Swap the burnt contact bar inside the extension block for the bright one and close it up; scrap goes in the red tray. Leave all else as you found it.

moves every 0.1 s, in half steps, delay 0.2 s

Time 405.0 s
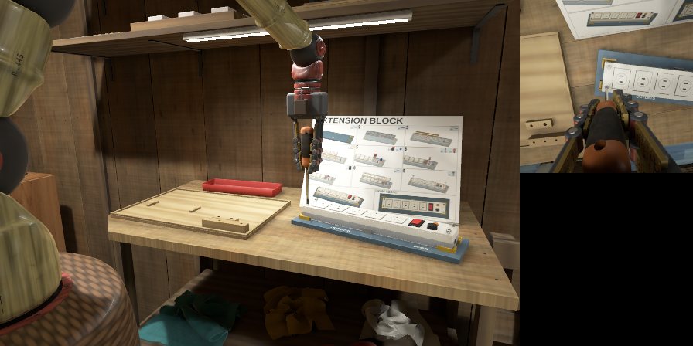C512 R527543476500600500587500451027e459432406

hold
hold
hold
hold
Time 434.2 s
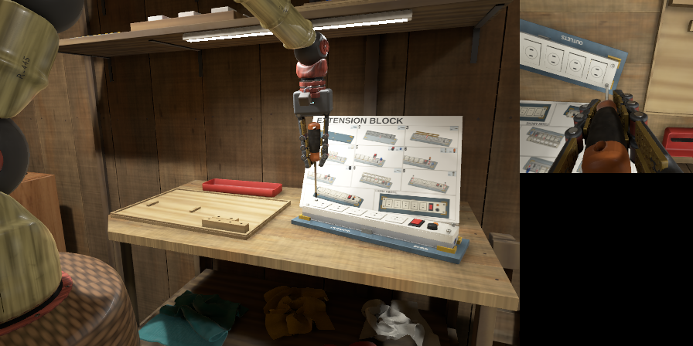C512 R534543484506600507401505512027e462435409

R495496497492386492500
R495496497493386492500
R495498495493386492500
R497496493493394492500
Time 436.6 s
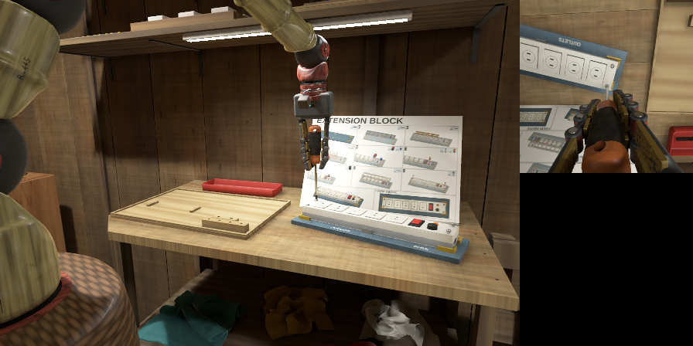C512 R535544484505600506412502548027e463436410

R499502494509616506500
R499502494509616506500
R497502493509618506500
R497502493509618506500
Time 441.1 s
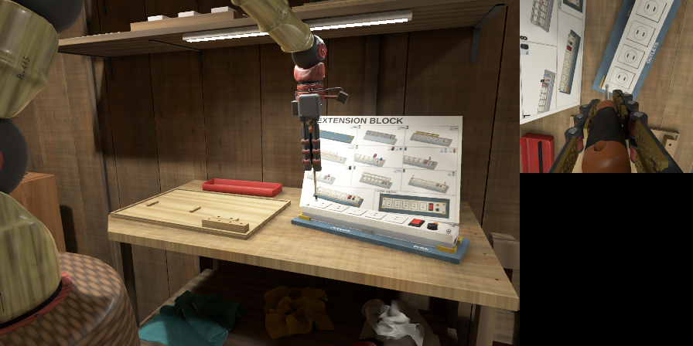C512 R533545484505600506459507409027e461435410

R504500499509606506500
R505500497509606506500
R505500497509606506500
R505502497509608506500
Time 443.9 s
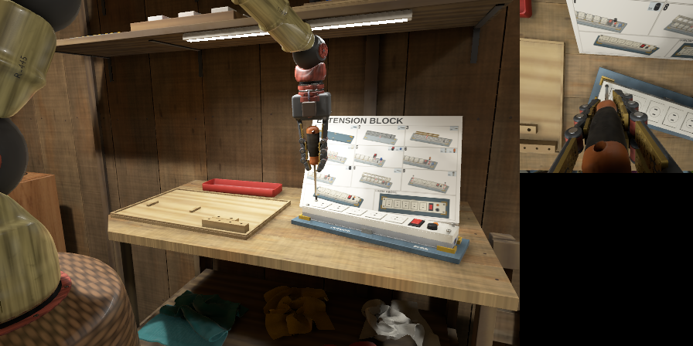C512 R533545483505600505590497456027e461435409

hold
R501502496502502498500
hold
hold
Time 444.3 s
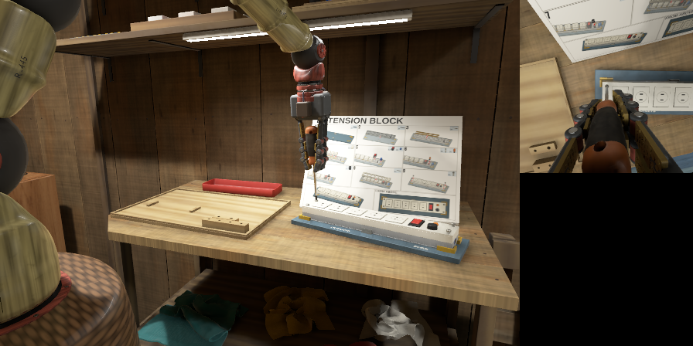C512 R533545483506600505582498443027e461435409

R503502497500488498500
R503502497498476498500
R501502496498482498500
hold
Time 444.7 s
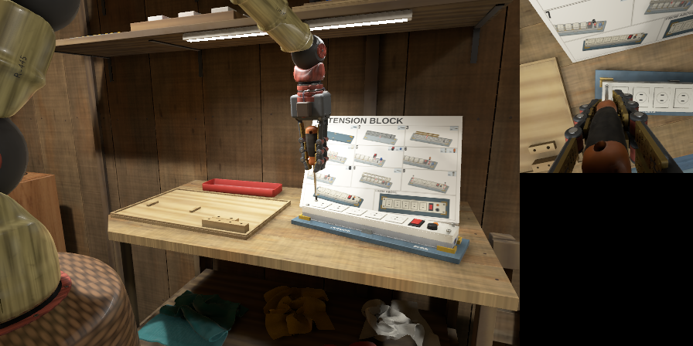C512 R533545483506600506585498447027e461435409

hold
R501496496
R501490496
R499484496
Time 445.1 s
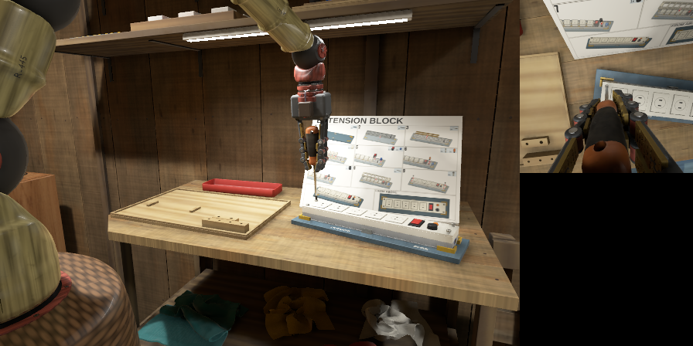C512 R533545483506600506588498452027e461435409

R499480496
R497484495
hold
hold
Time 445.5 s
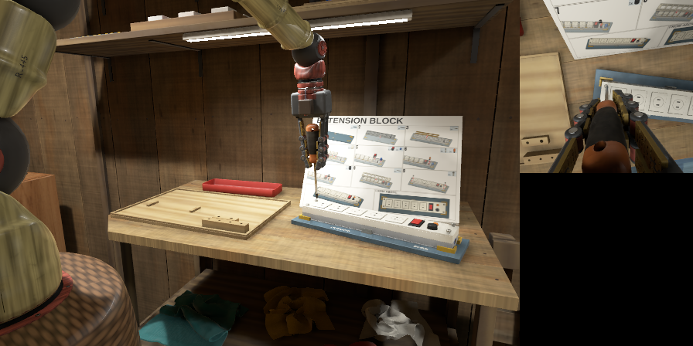C512 R533543482507600506588497452027e460433408

hold
hold
R518496485498462498500
R535496471495422497500
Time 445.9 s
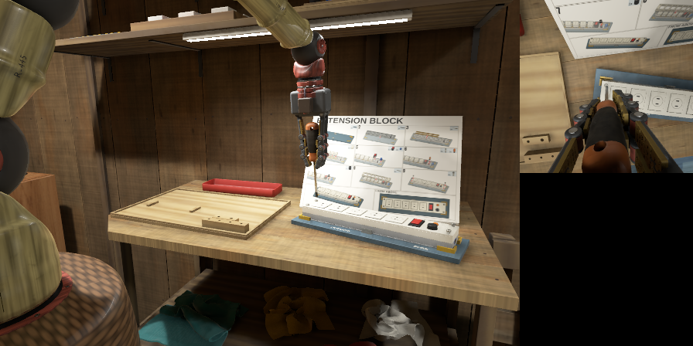C512 R533543482506600506588497452027e460433408

R547496463493402496500
R551496462493396494500
R549494462493394494500
R547496461493392494500
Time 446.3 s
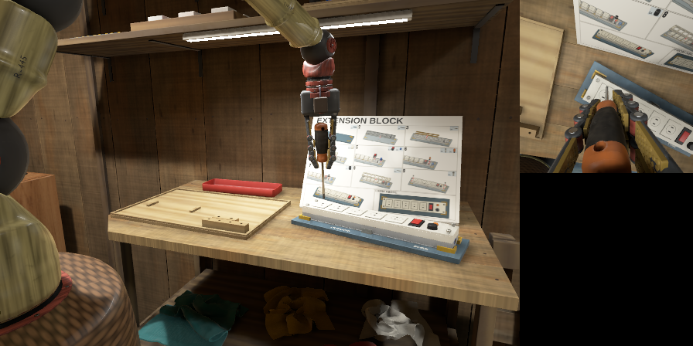C512 R540543477506600505600494507027e465435406

R551494464493390494500
R550494466493386494500
R551496464493386494500
R549496464493386496500
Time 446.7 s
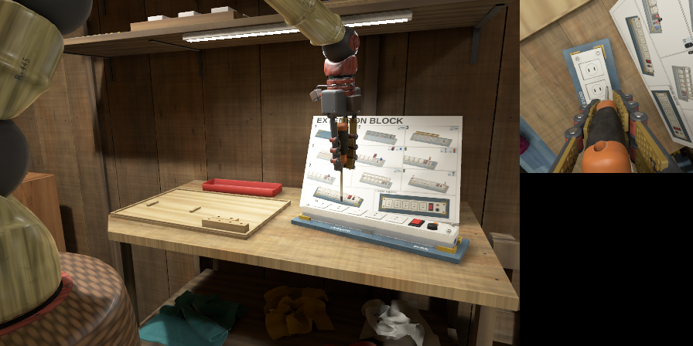C512 R550542470505600505570493571027e469437404

R547496465493386496500
R546496467493386494500
R546496469495384495500
R544496467495384497500
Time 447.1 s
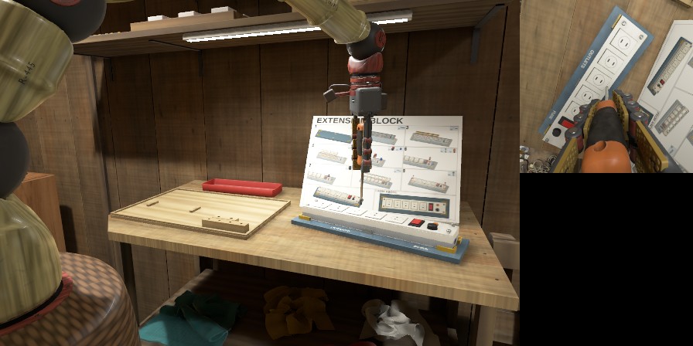C512 R563542462503600504482497598027e478441402

R542496466495386497500
R542496466495386497500
R540496466495386497500
R539496463495386497500
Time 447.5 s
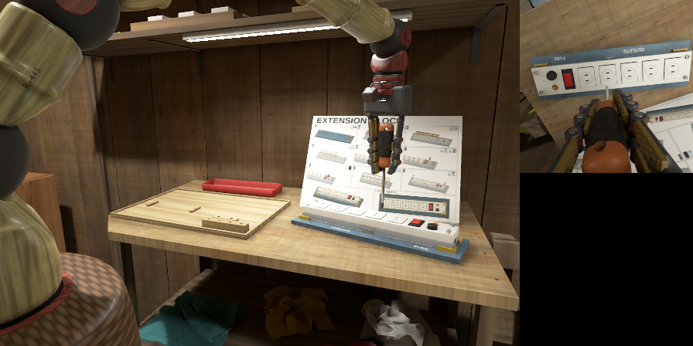C512 R573542455502600503413500550027e484446400

R539496463497384497500
R539496463496384499500
R539496462496386499500
R539496462496386499500
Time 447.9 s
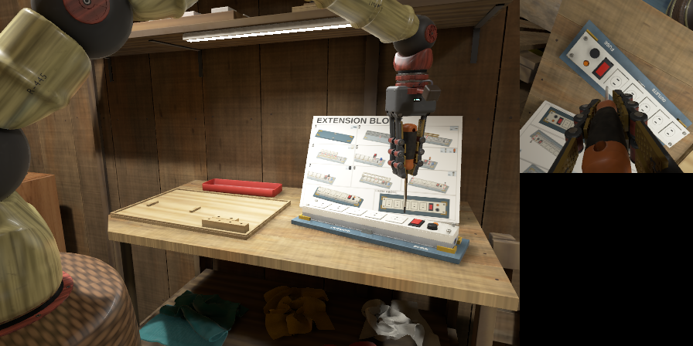C512 R582542447501600502406501466027e491451398

R540496460496386499500
R542496460498386500500
R537496461498394500500
R532496466498408500500
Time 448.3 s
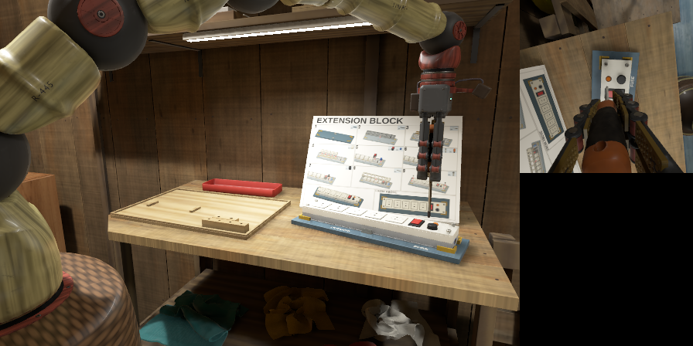C512 R592542439500600500464500407027e497457395

R519494478500442500500
R504496491500476498500
R496496499
hold
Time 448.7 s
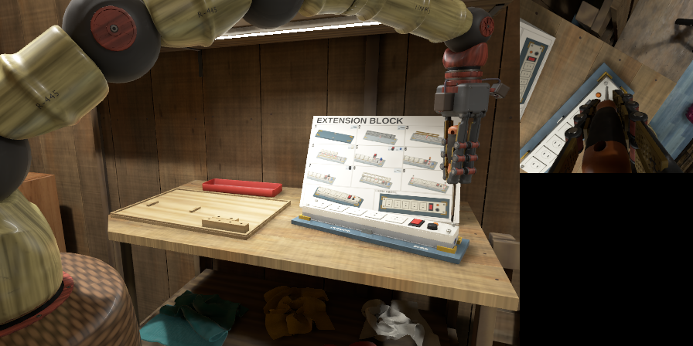C512 R598542433499600500519500402027e501461393

hold
hold
hold
hold
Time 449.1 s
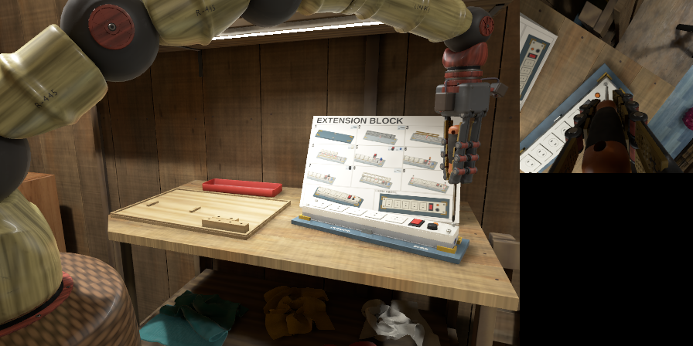C512 R598542433500600499519499402027e500461393

hold
R497498503
R501500504
R501504504
R498506502500508500500
